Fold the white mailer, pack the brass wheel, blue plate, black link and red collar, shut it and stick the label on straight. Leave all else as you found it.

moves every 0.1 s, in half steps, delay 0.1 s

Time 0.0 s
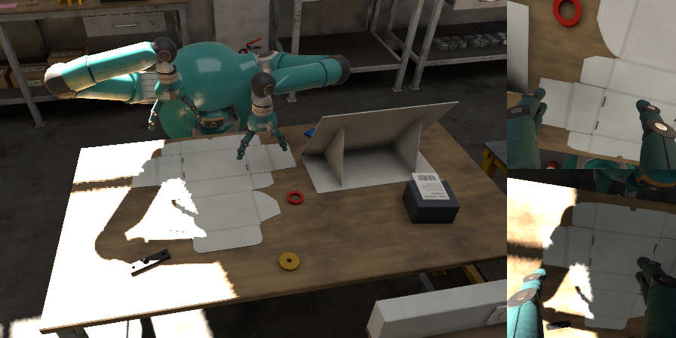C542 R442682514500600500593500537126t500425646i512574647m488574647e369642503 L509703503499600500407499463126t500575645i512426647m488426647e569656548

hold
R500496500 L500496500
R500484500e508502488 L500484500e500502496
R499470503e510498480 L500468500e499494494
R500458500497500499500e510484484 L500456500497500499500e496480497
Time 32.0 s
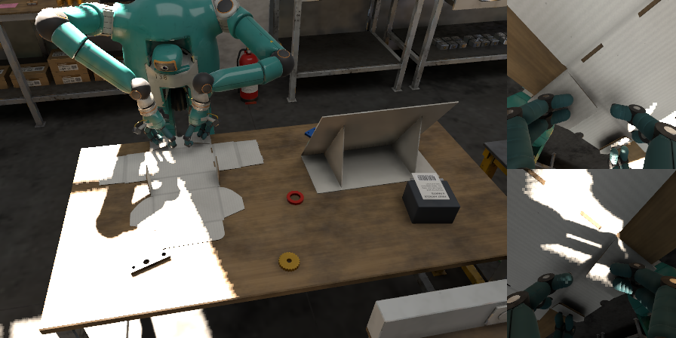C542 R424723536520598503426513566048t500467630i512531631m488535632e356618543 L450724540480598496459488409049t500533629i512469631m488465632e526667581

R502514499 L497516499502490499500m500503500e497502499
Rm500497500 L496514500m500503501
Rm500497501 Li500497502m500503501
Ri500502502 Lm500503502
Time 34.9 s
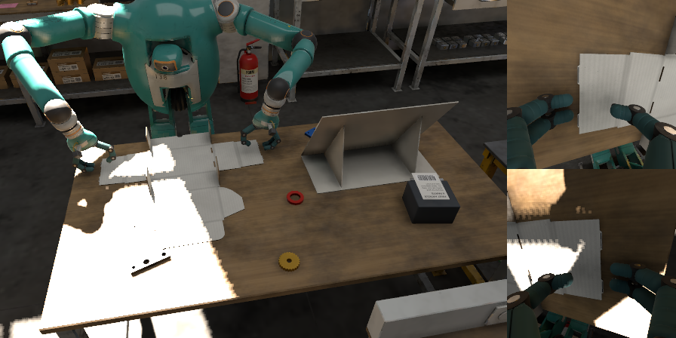C542 R377721506530595506407531480047t500468630i512532631m488531630e316632553 L505722531470595493407469480047t500533629i512469631m488469631e548660605

R520526500 L488528497
R525514502 L481514493
R527508505 L475508494m500499500
R527506505 L471506496
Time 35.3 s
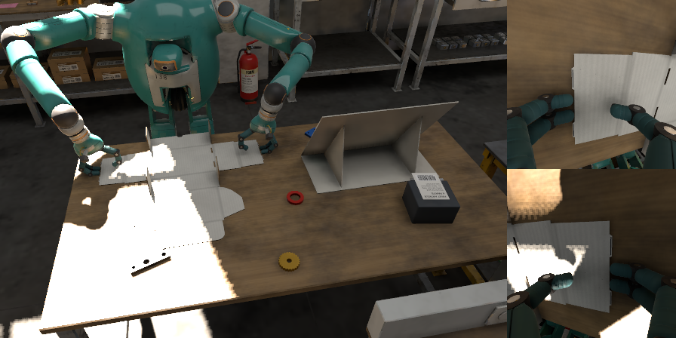C542 R382725506530595506407531480046t500468630i512531630m488531630e319634551 L502726530470595493407469480046t500533629i512469630m488470630e547662604

R520500506 L477500498i500500501m500500501
R518494505m500497501 L481496498i500503501
R512488503i500495501 L487490500m500505500
R512482503i500493500m500493500 L488484499i500507500m500507500
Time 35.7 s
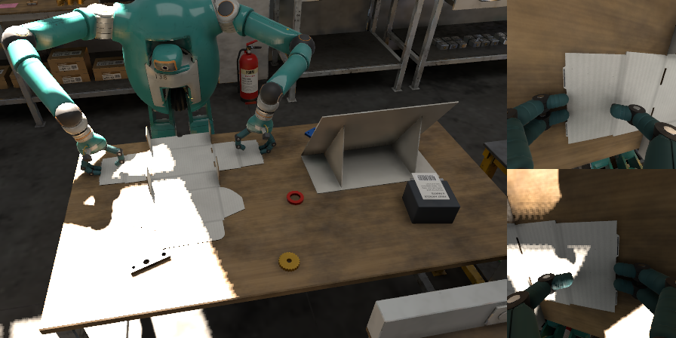C542 R383725506529596506406529480052t500468630i512537631m488537631e320634550 L500725530471596494407471480053t500533629i512463631m488463631e546662602

R512476503i500492499m500491499 L488476497i500509499m500509499
R513472505i500490498m500490498 L486472498i500510498m500510498
R517470503i500489498m500489498 L481470498i500512498m500511498
R521468503i500488498m500488498 L478468495i500512497m500512497
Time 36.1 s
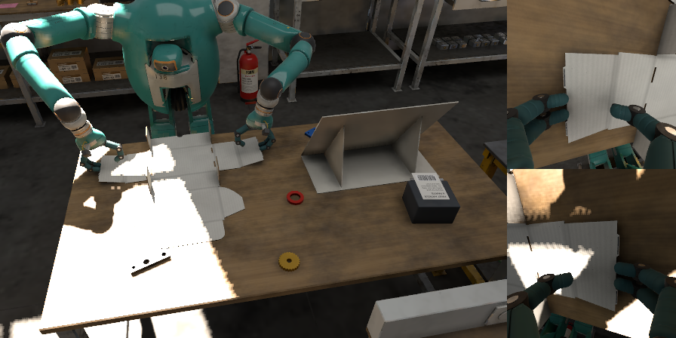C542 R384720506529596506407530480052t500468630i512537632m488537632e320632551 L500721530471596493407470480052t500533629i512463632m488463632e547660602

R527468505i500488497m500487497 L473468495i500513497m500512497
R535468508i500488497m500487497 L466470494i500513497m500513497
R544468510i500488497m500488497 L456470490i500512498
R550468512m500489498 L448470489m500510499
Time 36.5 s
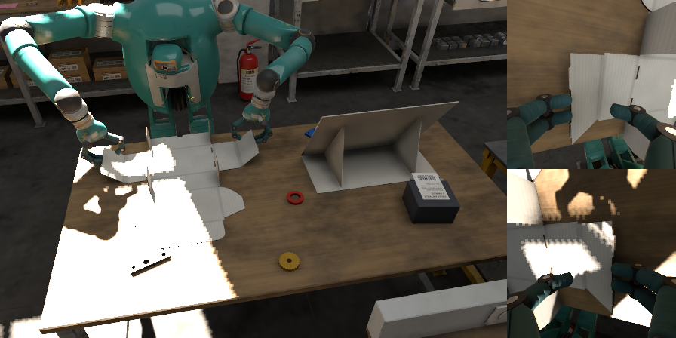C542 R387712507529596506406529480046t500467630i512531629m488531629e320628551 L496713529471596493407471480047t500533629i512469629m488469629e546657601

R535472508m500493500e514484496 L464472493i500507500
R510472502i500498501m500497501e500482504 L488472499i500503502m500502502
R495466498i500505502m500505502e492482511 L504466500i500496502m500496502
R493468499i500507502m500508502 L508468503i500493502m500493502
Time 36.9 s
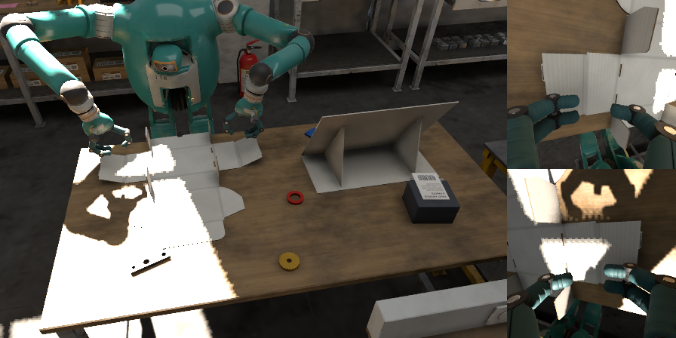C542 R392706508530595507407530480038t500467630i512523629m488523629e322624551 L491706528470595494407469480039t500533629i512477629m488477629e545656598

R496482500i500507502 L505484502i500493501m500493501
hold
Li500497500
L500500500
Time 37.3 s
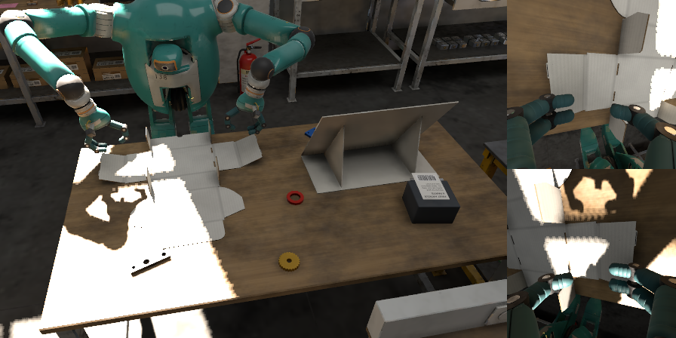C542 R391702508530595506407531480046t500468630i512530631m488530630e321623552 L492703529470595493407469480046t500533629i512470630m488470630e545653598

R500498500 L500496500m500499500
R500488500 L500486500
R500478500 L500476500
R500482500 L500482500
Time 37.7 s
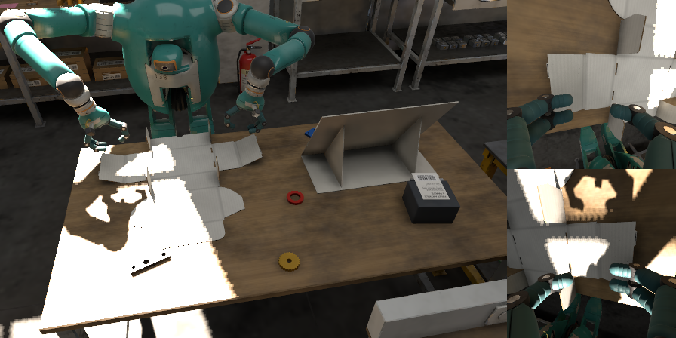C542 R391700508530595506407531480046t500467630i512531631m488531630e321622552 L492701529470595493407469480047t500533629i512469630m488469630e545653598

hold
hold
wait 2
Lt500501502i500498502m500498502
Lt500509510i500489510m500489510
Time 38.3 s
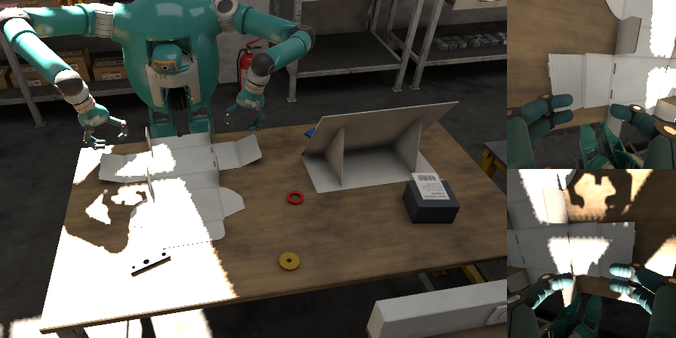C542 R391699508530595506407531480046t500467630i512531631m488531630e321621553 L492699529470595493407469480047t500533629i512469630m488469630e545652598

L500500500t500522516i500474516m500474516
Lt500536514i500468514m500468514
Li500473507m500473507
Lt500519501
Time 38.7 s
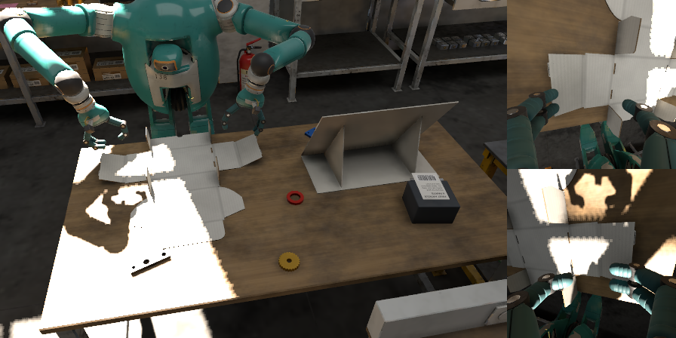C542 R391699508530595506407531480046t500467630i512531631m488531630e321621553 L492699529470595494407469480104t500561647i512439647m488440647e545652598

Lt500509498i500490499m500490499
Lt500505499
hold
Ri500501500m500501501 Li500499500m500499500
